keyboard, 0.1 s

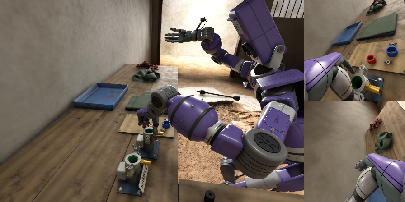R 107 67 1109, -98 -15 -12, -17 39 91, 96, tips 15 -12 123, 21 106 124, 4 106 125, -13 107 122. L -1 418 602, 2 100 3, 61 1 -80, 39, tips 15 -10 124, 15 -83 125, 6 -44 64, -10 -42 57. Base. Camera 520, 1 43 90, 100 -3 0

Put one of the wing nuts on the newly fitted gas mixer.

L> d6 r8 w11 e4 z2 middle 0 0 1 ring 0 0 2
